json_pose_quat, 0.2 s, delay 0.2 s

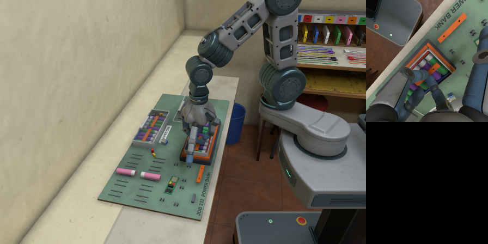R 441 -62 64, 1 0 -100, 97 -24 1, 0, tips 0 -9 158, 126 0 136, 0 7 158, -20 0 125. Base. Camera 458 687 686, 4 -81 -59, -100 -2 -3
{"arm": {"position": [0.441, -0.062, 0.064], "rotation": [0.002, 0.789, 0.615, 0.002], "gripper": 0.000, "thumb": [0.000, -0.009, 0.158], "index": [0.126, 0.000, 0.136], "middle": [0.000, 0.007, 0.158], "ring": [-0.020, 0.000, 0.125]}, "base": [0.000, 0.000, 0.000]}

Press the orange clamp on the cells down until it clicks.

{"arm": {"position": [0.440, -0.061, 0.073], "rotation": [0.000, 0.789, 0.615, 0.000], "thumb": [0.000, -0.007, 0.155], "middle": [0.000, 0.010, 0.157]}}
